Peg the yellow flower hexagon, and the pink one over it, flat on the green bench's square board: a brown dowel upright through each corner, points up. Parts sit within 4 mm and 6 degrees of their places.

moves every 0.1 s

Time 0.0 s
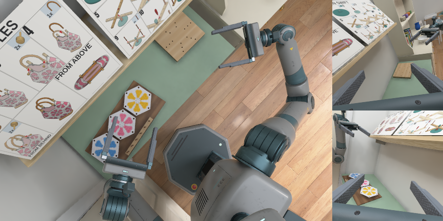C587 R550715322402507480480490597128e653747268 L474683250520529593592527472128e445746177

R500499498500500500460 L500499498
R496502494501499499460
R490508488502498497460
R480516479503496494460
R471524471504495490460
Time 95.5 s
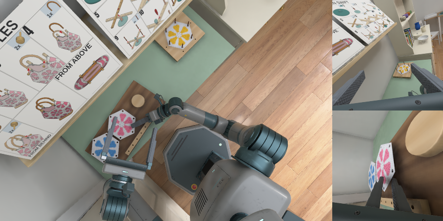C587 R453793245416541464538591516023e586785236 L474683250520529593592527472128e445746177

R492503495
hold
hold
hold
R500488499500500500477
R498477499
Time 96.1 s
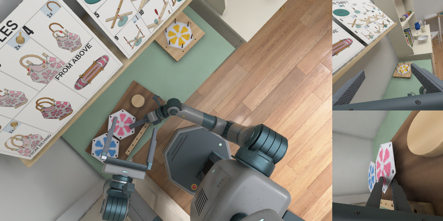C587 R451793244416541465538591516019e584786236 L474683250520529593592527472128e445746177

R497467498500501501500
R498465500500502501500
R503459507500506503500
R509455517499510505500
R519464532499513507500
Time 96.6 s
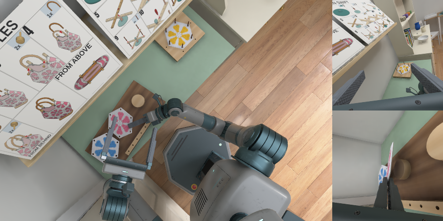C587 R451778246412537469535593514004e581786235 L474683250520529593592527472128e445746177

R528480546499514508500
R534492556500514509500
R537498560500513509500
R538499562500513509500
R538499561499514508500
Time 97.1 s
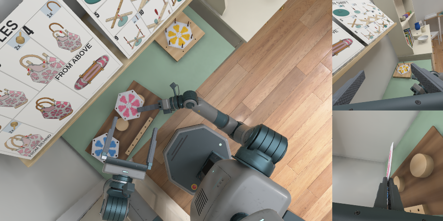C587 R463773266405528485527596508004e596784234 L474683250520529593592527472128e445746177

R538499561500514508500
R538499560500514508500
R538499561500514509500
R538499561499514509500
R539499562500514509500
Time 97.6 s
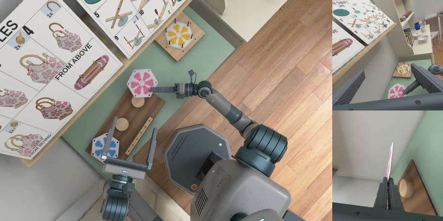C587 R479773291401516504516599503004e610781236 L474683250520529593592527472128e445746177

R539499561500514508500
R539499561500514508500e509497500
R539499560499514508500e503499499
R539500560500512507500e500500503
R539500559500510506500e499500509
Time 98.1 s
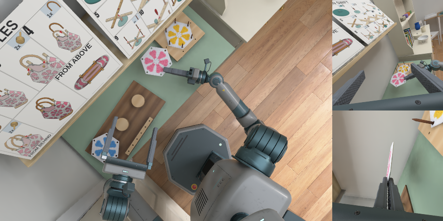C587 R496773317403504523504600500004e615780236 L474683250520529593592527472128e445746177

R539500559500507504500e500498520
R539501558
R539502557
R539502556
R538502555
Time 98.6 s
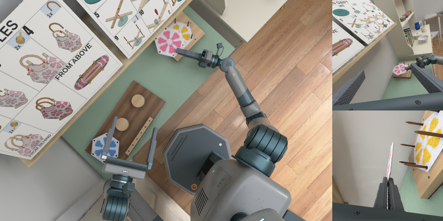C587 R515774344405500530500600500004e617778248 L474683250520529593592527472128e445746177

R536502552e500491537
R527507540
R518512525
R509510512
hold
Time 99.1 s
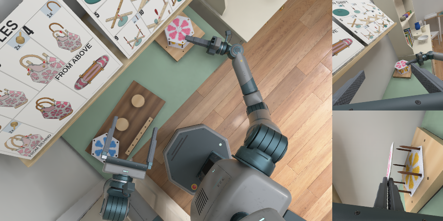C587 R526777360405500530500600500004e616775259 L474683250520529593592527472128e445746177

hold
hold
hold
R500500499
R500503498
R500504497
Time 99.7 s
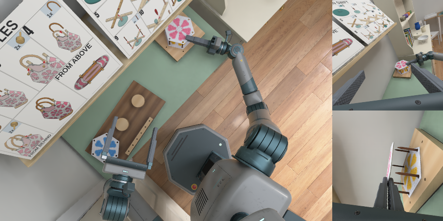C587 R526779360405500530500600500004e616775259 L474683250520529593592527472128e445746177

R500505497501500500500
R500505498
R500506499
R500506499
R500506499
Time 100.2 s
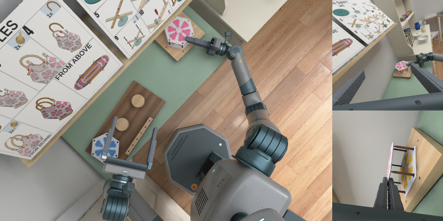C587 R526781360405500530500600500004e615776258 L474683250520529593592527472128e445746177

R501506498
R501505498
R501505499
R500506499499500499500
R500506499498500498500
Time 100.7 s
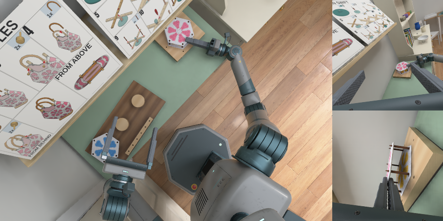C587 R526785360405500530500600500004e614776258 L474683250520529593592527472128e445746177

R500506499497500497500
R500506499496500496500
R500506499496500496500
R500505499497500496500
hold
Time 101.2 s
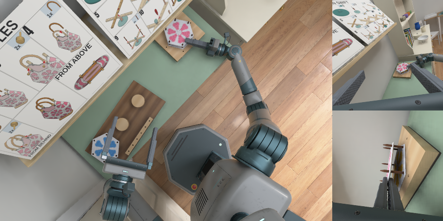C587 R526788360405506530505600495004e616775259 L474683250520529593592527472128e445746177

hold
hold
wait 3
R501498498
hold
R500498498
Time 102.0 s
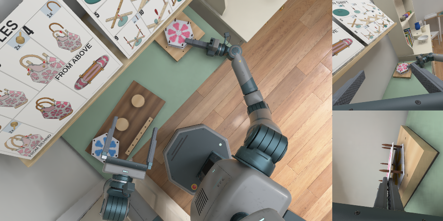C587 R526788360405508530506600494004e617775260 L474683250520529593592527472128e445746177

hold
hold
R500498499500500500527
hold
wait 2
R505498497
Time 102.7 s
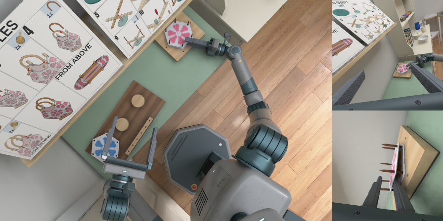C587 R526788360405508530506600494031e617775260 L474683250520529593592527472128e445746177

R513498494
R521497492
R526496491
R528491491
R527483491
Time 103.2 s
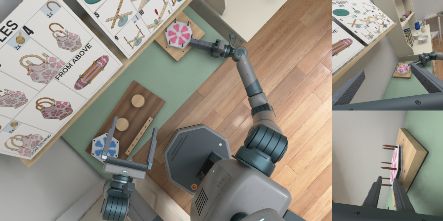C587 R534787357405508530507600494031e623773256 L474683250520529593592527472128e445746177

R527471491e522492491
R529461491
R528457491
R525460491
R518470492
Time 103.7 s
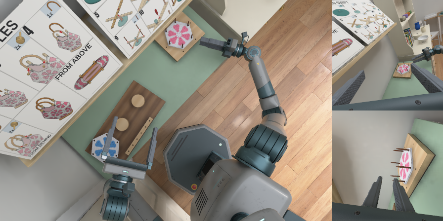C587 R544774354405508530507600494031e634768252 L474683250520529593592527472128e445746177

R510482495
hold
hold
hold
hold
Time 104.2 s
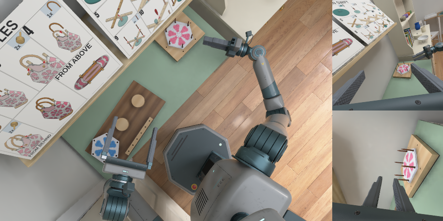C587 R548769353405508530507600494031e637767252 L474683250520529593592527472128e445746177

hold
hold
hold
hold
hold
